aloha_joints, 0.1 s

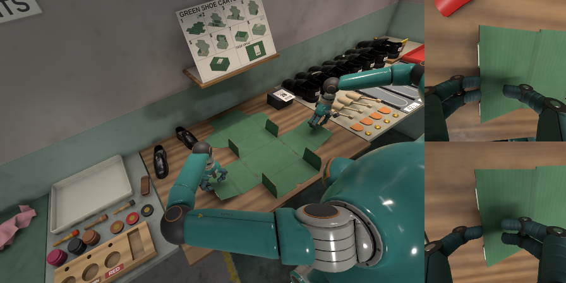R joints 78 75 -80 93 96 -68 -56, 485 -330 41, -1 10 -100, 0 100 10, 24, tips 0 -26 128, 12 16 127, -12 16 127. L joints 67 69 -61 96 -94 77 -48, 480 287 40, -1 -10 -99, 1 -99 10, 29, tips 0 19 127, 12 -27 131, -12 -27 131. Torso joints 466. Base. Camera -28 460 824, 67 -26 -70, -48 -87 -14
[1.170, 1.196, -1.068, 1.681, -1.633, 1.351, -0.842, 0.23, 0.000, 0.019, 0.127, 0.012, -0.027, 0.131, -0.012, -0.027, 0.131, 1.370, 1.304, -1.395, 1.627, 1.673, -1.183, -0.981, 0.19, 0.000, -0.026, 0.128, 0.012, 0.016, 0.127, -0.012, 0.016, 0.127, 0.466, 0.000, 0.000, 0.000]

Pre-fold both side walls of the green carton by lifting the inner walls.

[1.216, 1.189, -1.035, 1.711, -1.574, 1.388, -0.810, 0.10, 0.000, 0.019, 0.127, 0.012, -0.018, 0.128, -0.012, -0.018, 0.128, 1.433, 1.307, -1.385, 1.662, 1.742, -1.214, -0.958, 0.16, 0.000, -0.023, 0.130, 0.012, 0.022, 0.131, -0.012, 0.022, 0.131, 0.465, 0.000, 0.000, 0.000]
